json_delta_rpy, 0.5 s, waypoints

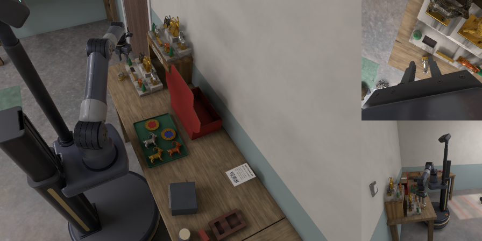R 357 589 113, 1 6 -100, 71 -70 -4, 35. Base. Camera 122 -691 1147, 27 55 -79, 91 -42 2

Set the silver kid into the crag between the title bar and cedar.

{"arm": {"position": {"x": -37.2, "y": -32.7, "z": -13.7}, "rotation": {"roll": -4.4, "pitch": 5.9, "yaw": -10.1}}, "base": {"forward": -0.1, "left": -0.1, "turn_left": 0.0}}
